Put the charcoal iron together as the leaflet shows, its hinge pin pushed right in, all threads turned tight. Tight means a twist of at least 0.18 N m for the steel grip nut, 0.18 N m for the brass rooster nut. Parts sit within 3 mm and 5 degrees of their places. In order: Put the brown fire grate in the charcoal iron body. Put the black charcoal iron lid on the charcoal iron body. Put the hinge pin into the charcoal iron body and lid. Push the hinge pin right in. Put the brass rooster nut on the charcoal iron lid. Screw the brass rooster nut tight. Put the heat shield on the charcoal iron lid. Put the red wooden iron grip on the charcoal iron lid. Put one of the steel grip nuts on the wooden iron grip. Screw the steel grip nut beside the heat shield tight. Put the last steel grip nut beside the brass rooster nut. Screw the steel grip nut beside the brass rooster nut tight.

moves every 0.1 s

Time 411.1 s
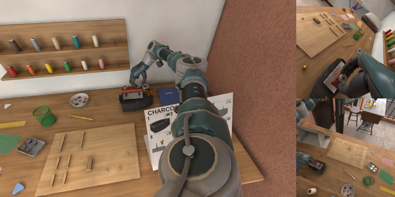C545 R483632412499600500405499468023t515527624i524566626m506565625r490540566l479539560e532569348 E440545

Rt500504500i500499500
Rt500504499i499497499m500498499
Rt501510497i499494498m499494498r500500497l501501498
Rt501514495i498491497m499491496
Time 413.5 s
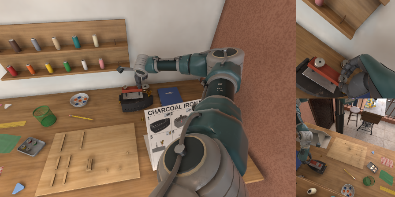C545 R483632411499600499486501599018t516531624i524564625m506563625r490542556l478542551e554559341 E440545

R501499498501531499500
R501498498500531499500
R501498499500530500500e478511509
R501498499500530500500
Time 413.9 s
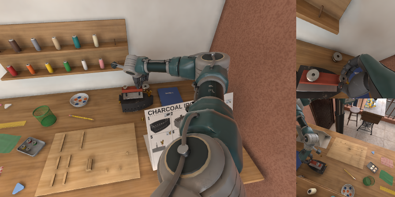C545 R483632411498600500533501594018t516530624i524564625m506562625r490542556l478542551e547564344 E440545

R501498498500530499500
R500498498500530499500m499494498r500501500
R500498498500530499500
R500498498500527500500
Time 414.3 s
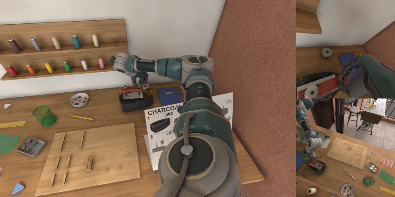C545 R483632411499600499569501572018t516530624i524564625m506562625r490543556l478542551e537568347 E440545

R501498498500516500500
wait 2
Rt500510497i499495498m500496498
Rt500502500i500499500m500499500
Rt500499500i500501500m500501500
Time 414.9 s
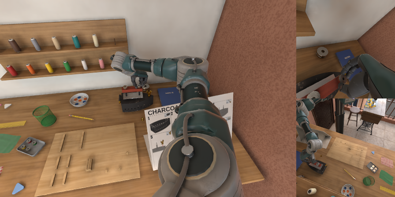C545 R483632411499600499575501566020t516529625i524564625m505562625r490543556l478542551e533570347 E440545

Rt500499500i500501500m500502500
Rt500499500i500502500m500503500
Rt500498500i500502500m500503500
Rt500494500i500506500m500507500r500499502l500499501
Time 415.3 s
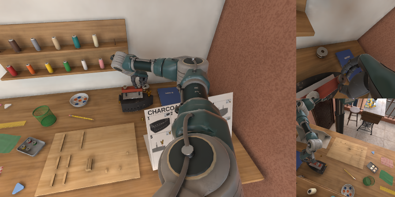C545 R483632411499600499575501566025t516526625i524567626m505566625r490543556l478542551e533570348 E440545

Rt499494499r500497503l501498505
Rt499496500r500498506l500499503
Rt499499500m501502500r500499504l501499505
R500499498500495500500r500500503l501499504
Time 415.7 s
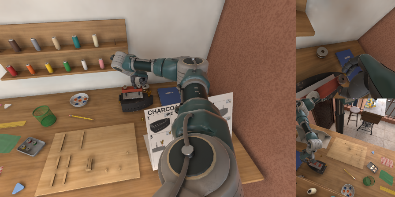C545 R483632411499600499575501566035t515521625i524571625m506571625r490540561l478540555e533570348 E440545

R501499499500478500500r500500502
R502499499500461500500r500500502l501499502
R502499498500452500500r500500502l500500502
R502499497500450501500r500500502
